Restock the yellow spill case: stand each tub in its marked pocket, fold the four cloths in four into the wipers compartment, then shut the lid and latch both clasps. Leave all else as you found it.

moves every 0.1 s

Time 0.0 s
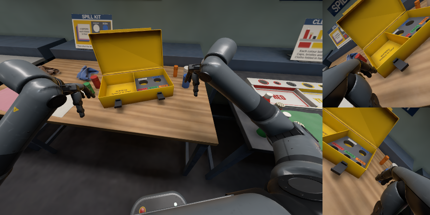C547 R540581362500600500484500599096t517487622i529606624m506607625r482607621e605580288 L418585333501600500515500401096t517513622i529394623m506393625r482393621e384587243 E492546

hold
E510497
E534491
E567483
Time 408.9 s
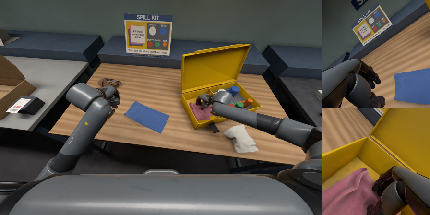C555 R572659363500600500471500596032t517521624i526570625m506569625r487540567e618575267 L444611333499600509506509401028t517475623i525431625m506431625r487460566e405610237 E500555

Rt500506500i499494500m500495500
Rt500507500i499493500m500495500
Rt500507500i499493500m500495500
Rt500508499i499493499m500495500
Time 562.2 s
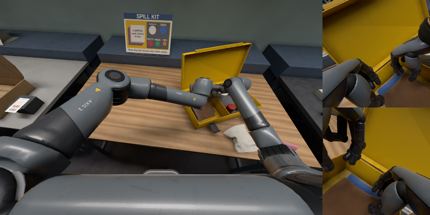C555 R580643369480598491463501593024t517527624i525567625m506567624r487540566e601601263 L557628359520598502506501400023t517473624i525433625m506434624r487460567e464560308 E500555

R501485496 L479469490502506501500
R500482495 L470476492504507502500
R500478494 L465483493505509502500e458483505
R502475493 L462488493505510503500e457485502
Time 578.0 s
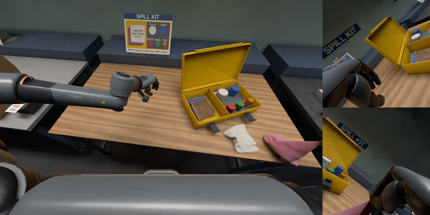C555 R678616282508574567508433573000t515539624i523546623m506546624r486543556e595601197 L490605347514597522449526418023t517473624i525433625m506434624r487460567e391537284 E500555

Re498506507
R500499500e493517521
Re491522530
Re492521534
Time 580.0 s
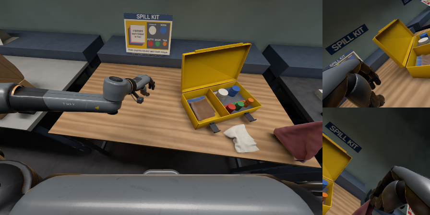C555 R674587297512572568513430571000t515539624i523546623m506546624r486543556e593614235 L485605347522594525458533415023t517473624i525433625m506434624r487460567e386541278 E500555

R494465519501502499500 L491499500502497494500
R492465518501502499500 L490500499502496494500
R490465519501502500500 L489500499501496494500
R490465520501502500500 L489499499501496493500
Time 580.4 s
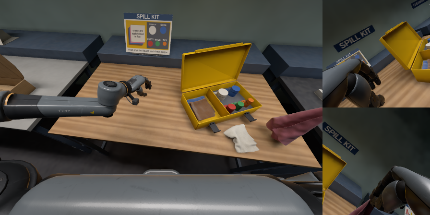C555 R672574304514571569514430570000t515539624i523546623m506546624r486543556e597611239 L482605347528592529465538414023t517473624i525433625m506434624r487460567e382543273 E500555

R489466520 L488499499502496492500
R488465521501501500500 L488500499502496492500
R487464522 L487500499502495492500
R486463523500502500500e513486517 L487500499502495492500
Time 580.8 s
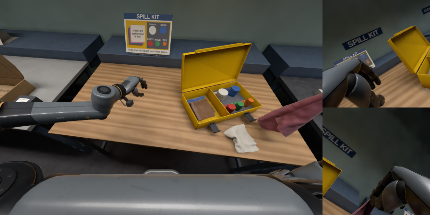C555 R667559313515571569516429569000t515539624i523546623m506546624r486543556e602606244 L477604346536587533475543413023t517473624i525433625m506434624r487460567e379546266 E500555

R485462523e514484518 L487500499502496492500
R485461524e515482517 L487500499502496492500
R484462524500501499500 L487499499501495492500
R482464524 L487499499501495491500
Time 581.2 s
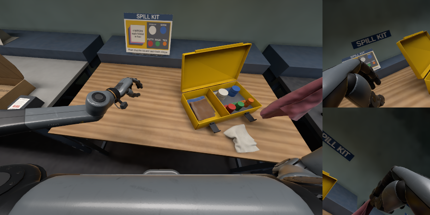C555 R659540325517571568517430569000t515539624i523546623m506546624r486543556e609598251 L471604346544581538488548413023t517473624i525433625m506434624r487460567e377547260 E500555

R477468524 L487500499502496491500
R471473524 L487500499502496492500e498500490
R465480523500498500500 L487500499502495492500e497496492
R461487522500497500500 L487500499502495491500e498499492
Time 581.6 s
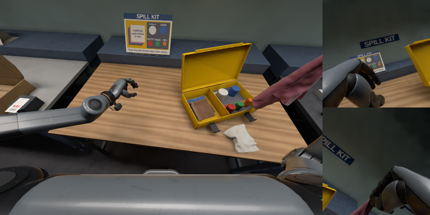C555 R647528335516571568516430570000t515539624i523546623m506546624r486543556e613592257 L465604346551574544500551414023t517473624i525433625m506434624r487460567e376547255 E500555

R458493521500496500500 L488499499502496491500
R455497520500495500500 L487500498502496492500
R455500518499495500500 L488500499502495492500e497504491
R457501517499495501500e499500504 L490500499501496493500e497516485
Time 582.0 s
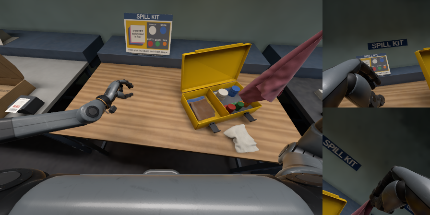C555 R628527344512572568511431571000t515539624i523546623m506546624r486543556e611591261 L460604345556566550513553416023t517473624i525433625m506434624r487460567e375548251 E500555

R458500518499495501500e496499512 L490500499501496493500e497528477
R455500519499495500500 L488500498502496492500e498536470
R451500519499495500500t504519493 L486500499502495492500e501539468
R449500517499495500500 L485500499502495492500e505540467
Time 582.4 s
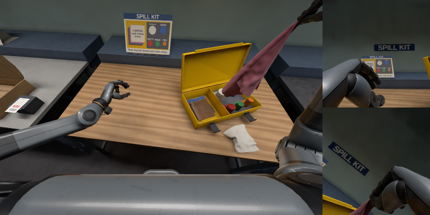C555 R608527352507573568507432573000t515539624i523546623m506546624r486543556e609590266 L456603345560558554524552418023t517473624i525433625m506434624r487460567e374561240 E500555

R449500515499495500500 L485500499502495492500e509542466
R449500513500495501500 L486500499502494492500e514544466
R448501511500494501500 L486500499502494492500e520545467
R447501509500494500500 L486500499502495492500e526546467
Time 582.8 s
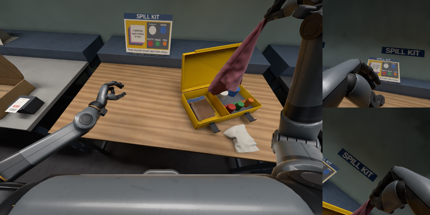C555 R588527357503574567503433574000t515539624i523546623m506546624r486543556e607588273 L451603345562551560535551421023t517473624i525433625m506434624r487460567e380580225 E500555

R447501506500495500500 L487500498502495492500e534548467
R447501504500495500500 L487499498502495492500e546552468
R447501502500495500500 L487500499502495492500e560555471
R447501501500495501500 L487501499501495492500e568550477
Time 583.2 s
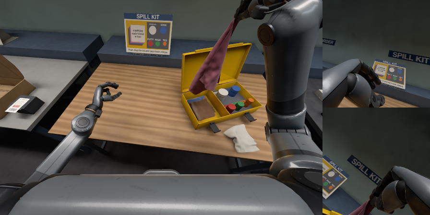C555 R562527360497574567496433574000t515539624i523546623m506547624r486543556e603585281 L444603344563540566547548426023t517473624i525433625m506434624r487460567e399602212 E500555

R448502501500495501500 L488502499501495492500e565538485
R448503502500496500500 L488502498501496493500e548523491
R447504503500497500500 L489501499502496493500e533513495
R445505503500498500500 L490500499502496493500e526509497
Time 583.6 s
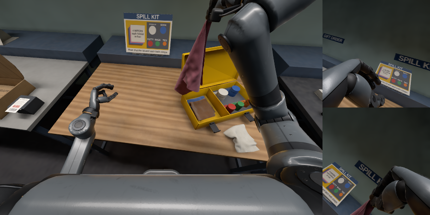C555 R542528360494574567493433574000t515539624i523546623m506547624r486543556e595581290 L440603344563533570556544429023t517473624i525433625m506434624r487460567e420613207 E500555

R445507503 L491500499501496494500e524508498
R447508504 L492500499501496495500e521506499
R448509505 L493501499501497495500e517504499
R449510505500501501500 L493501499501497495500e513503499
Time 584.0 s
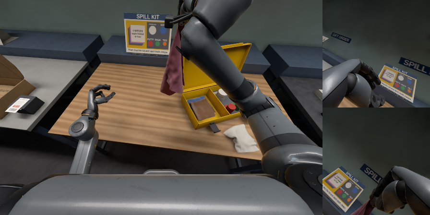C555 R515532362493574566492433574000t515539624i523546623m506547624r486543556e584577299 L436602344561525575564540434023t517473624i525433625m506434624r487460567e430616206 E500555

R451510505 L493500499501497495500e510502499
R455510505501502500500 L494500499501498496500e507501500
R460510505e467498509 L495500499501498497500
R465508504500501500500e467502506 L496500500500498497500
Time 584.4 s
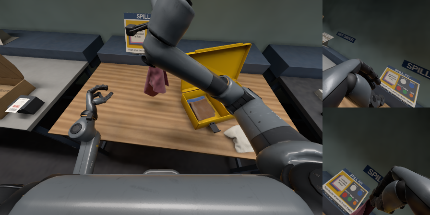C555 R498536364495574567494433574000t515539624i523545623m506547625r486543556e570575304 L434602343560521577568537437023t517473624i525433625m506434624r487460567e434617206 E500555

R470507504500501500500e473500504 L497500500500498497500
R476505503e481496503 L497500500e504500500
R482504502500501501500e487496502 L497500499501499498500e501500499
R487503501 Le499500499
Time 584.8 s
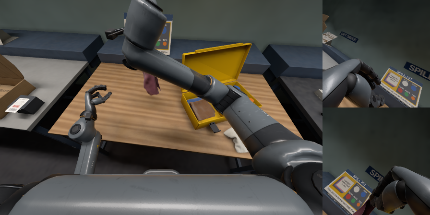C555 R485539365496574567495433574000t514539624i523545623m506548625r486543556e561574306 L432602343559518579571534439023t517473624i525433625m506434624r487460567e434617206 E500555

R492501501 L500500500
hold
L500500500
hold
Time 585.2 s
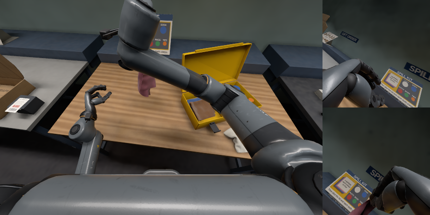C555 R483539366496574567496433574000t514539624i523545623m506548625r486543556e559573306 L432602343559517579571534439023t517473624i525433625m506434624r487460567e434617206 E500555

hold
hold
hold
hold
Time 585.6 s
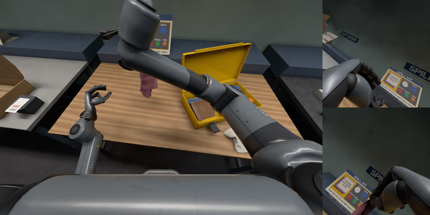C555 R483539366496574567496433574000t514539624i523545623m506548625r486543556e559573306 L432602343559517579571534439023t517473624i525433625m506434624r487460567e434617206 E500555

hold
hold
hold
hold
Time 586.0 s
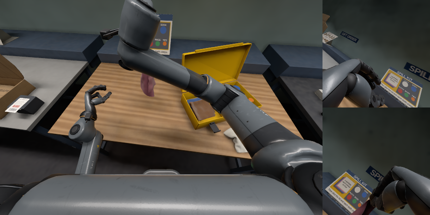C555 R483539366496574567496433574000t514539624i523545623m506548625r486543556e559573306 L432602343559517579571534439023t517473624i525433625m506434624r487460567e434617206 E500555

hold
hold
hold
hold
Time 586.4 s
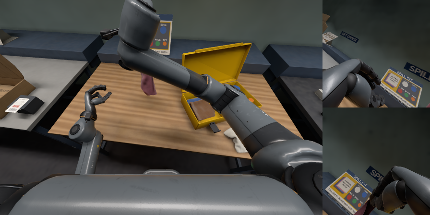C555 R483539366496574567496433574000t514539624i523545623m506548625r486543556e559573306 L432602343559517579571534439023t517473624i525433625m506434624r487460567e434617206 E500555

hold
hold
hold
hold
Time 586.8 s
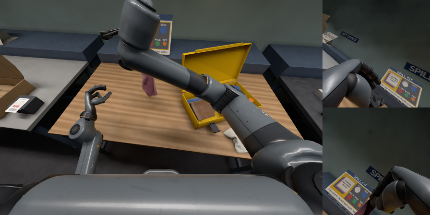C555 R483539366496574567496433574000t514539624i523545623m506548625r486543556e559573306 L432602343559517579571534439023t517473624i525433625m506434624r487460567e434617206 E500555

hold
hold
hold
hold
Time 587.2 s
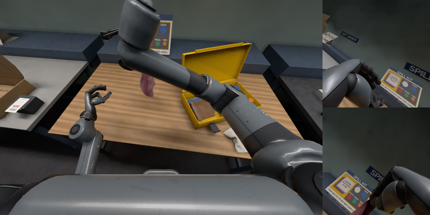C555 R483539366496574567496433574000t514539624i523545623m506548625r486543556e559573306 L432602343559517579571534439023t517473624i525433625m506434624r487460567e434617206 E500555

hold
hold
hold
hold
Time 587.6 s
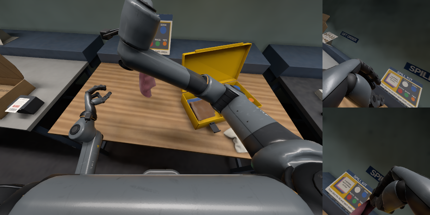C555 R483539366496574567496433574000t514539624i523545623m506548625r486543556e559573306 L432602343559517579571534439023t517473624i525433625m506434624r487460567e434617206 E500555

hold
hold
hold
hold
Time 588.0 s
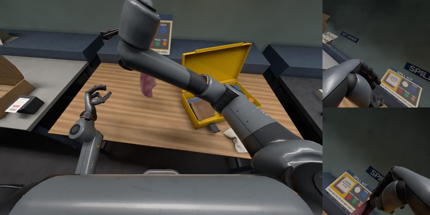C555 R483539366496574567496433574000t514539624i523545623m506548625r486543556e559573306 L432602343559517579571534439023t517473624i525433625m506434624r487460567e434617206 E500555

hold
hold
hold
hold
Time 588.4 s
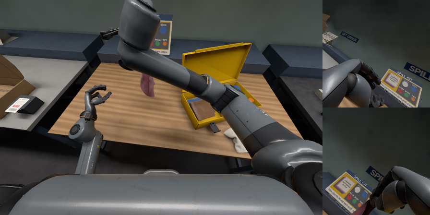C555 R483539366496574567496433574000t514539624i523545623m506548625r486543556e559573306 L432602343559517579571534439023t517473624i525433625m506434624r487460567e434617206 E500555

hold
hold
hold
hold
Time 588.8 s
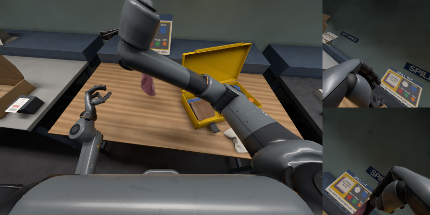C555 R483539366496574567496433574000t514539624i523545623m506548625r486543556e559573306 L432602343559517579571534439023t517473624i525433625m506434624r487460567e434617206 E500555

hold
hold
hold
hold
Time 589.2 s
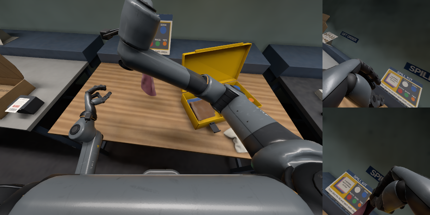C555 R483539366496574567496433574000t514539624i523545623m506548625r486543556e559573306 L432602343559517579571534439023t517473624i525433625m506434624r487460567e434617206 E500555

hold
hold
hold
hold
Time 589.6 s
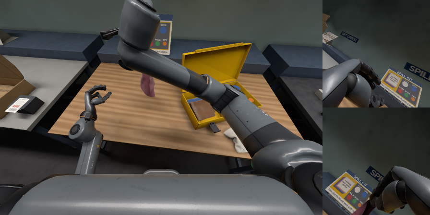C555 R483539366496574567496433574000t514539624i523545623m506548625r486543556e559573306 L432602343559517579571534439023t517473624i525433625m506434624r487460567e434617206 E500555

hold
hold
hold
hold
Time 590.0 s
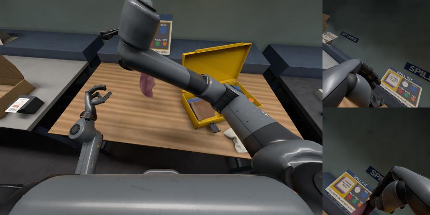C555 R483539366496574567496433574000t514539624i523545623m506548625r486543556e559573306 L432602343559517579571534439023t517473624i525433625m506434624r487460567e434617206 E500555

hold
hold
hold
hold
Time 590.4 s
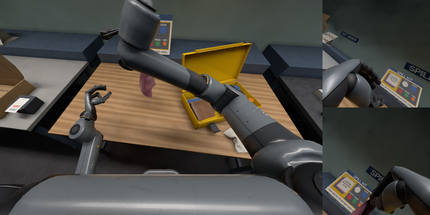C555 R483539366496574567496433574000t514539624i523545623m506548625r486543556e559573306 L432602343559517579571534439023t517473624i525433625m506434624r487460567e434617206 E500555

hold
hold
hold
hold
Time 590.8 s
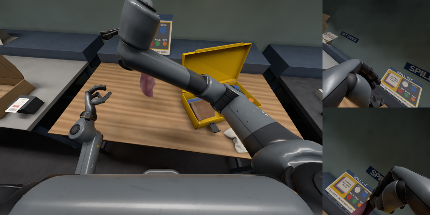C555 R483539366496574567496433574000t514539624i523545623m506548625r486543556e559573306 L432602343559517579571534439023t517473624i525433625m506434624r487460567e434617206 E500555

hold
hold
hold
hold
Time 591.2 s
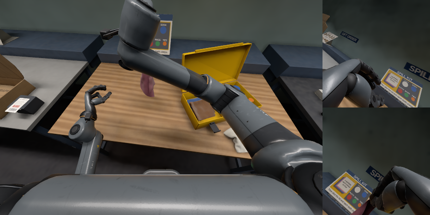C555 R483539366496574567496433574000t514539624i523545623m506548625r486543556e559573306 L432602343559517579571534439023t517473624i525433625m506434624r487460567e434617206 E500555

hold
hold
hold
hold
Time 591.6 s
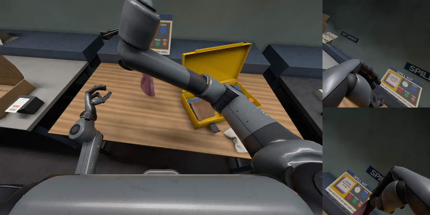C555 R483539366496574567496433574000t514539624i523545623m506548625r486543556e559573306 L432602343559517579571534439023t517473624i525433625m506434624r487460567e434617206 E500555

hold
hold
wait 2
L500500503500500498500t500502500i500498500m500498500
L500501507500500496500
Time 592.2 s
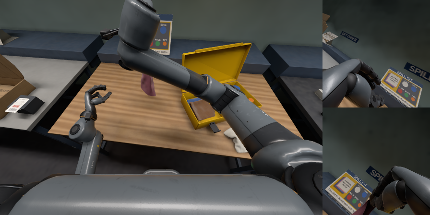C555 R483539366496574567496433574000t514539624i523545623m506548625r486543556e559573306 L432602344559517579572533439024t517473624i525433625m506433624r487460567e434617206 E500555

L500502511499500494500
L501502513499500493500
L501501514498500493500
L502501514497501493500
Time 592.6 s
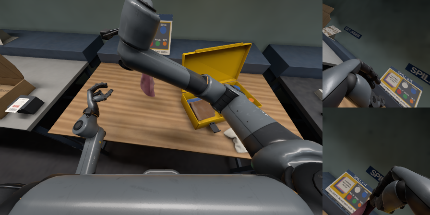C555 R483539366496574567496433574000t514539624i523545623m506548625r486543556e559573306 L432602349561512578575525438027t517475624i525431625m506432624r487460567e430618211 E500555

L502501514497502493500
L502501514496502494500
L503501513495503495500e468490513
L503500513495504496500
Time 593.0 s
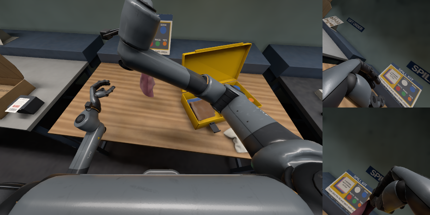C555 R483539366496574567496433574000t514539624i523545623m506548625r486543556e559573306 L433603355565511575574515434027t517475624i525431625m506432624r487460567e418615216 E500555

L504500512495505497500
L503500511495505498500
L503500510495506499500
L503500509495506500500
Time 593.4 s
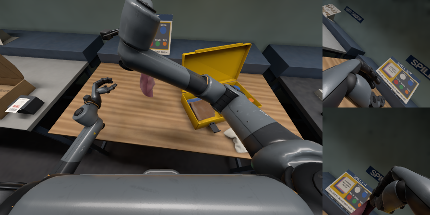C555 R483539366496574567496433574000t514539624i523545623m506548625r486543556e559574306 L435604360571514569569507428027t517475624i525431625m506432624r487460567e404609223 E500555

L503500509496506500500
L504500509497507500500
L504500508497508501500
L503499507497507501500
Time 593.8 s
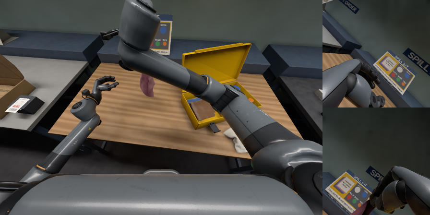C555 R483539366496574567496433574000t514539624i523545623m506548625r486543556e559574306 L436604363578518561561503421027t517475624i525431625m506432624r487460567e394601229 E500555

L503500506497507501500
L504499506498508501500
L504500506498508501500
L503499506498507501500
